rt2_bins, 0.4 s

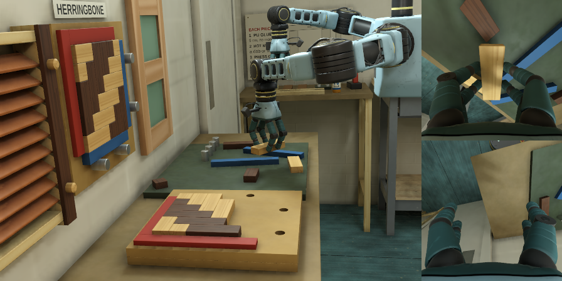R 493 -195 249, 0 0 -100, 0 100 0, 112, tips 19 -66 131, 19 66 131, -19 66 131, -19 -66 131. L 401 292 97, 0 -1 -100, 88 -48 1, 31, tips 18 24 130, 19 -24 131, -19 -23 131, -19 24 131. Base. Camera -18 1604 462, 41 -88 -24, -91 -40 -7

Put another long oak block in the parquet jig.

0 128 128 128 128 128 128 0 128 128 128 128 128 128 128 128 128 128 128 128 113 204 128 128 127 159 218 128 128 128 128 128 128 128 128 128 128 128 128 128 128 128
